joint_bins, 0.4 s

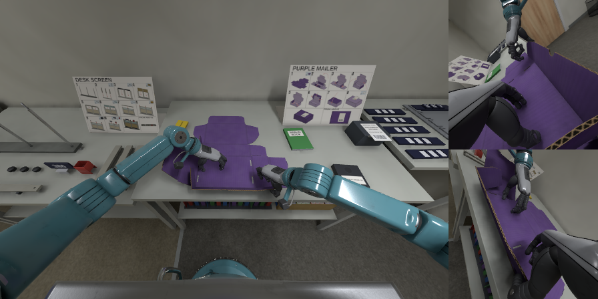R joints 35 51 -57 124 29 -61 36, 417 -161 27, 0 0 -100, 87 49 0, 29, tips 16 16 107, 16 77 108, 6 44 74. L joints 51 21 -52 79 70 -67 -44, 503 51 17, 0 -1 -100, -15 99 -1, 59, tips 16 -9 124, 21 -83 125, 4 -84 125. Torso joints 288. Base. Head 0 50. Camera 150 0 559, 64 0 -76, 0 -100 0

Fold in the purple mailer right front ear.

168 108 117 89 188 139 56 78 128 128 128 128 128 128 128 128 128 128 128 128 128 128 128 128 154 128 128 128 128 128 128 128 128 128 128 128 128 128 128 128
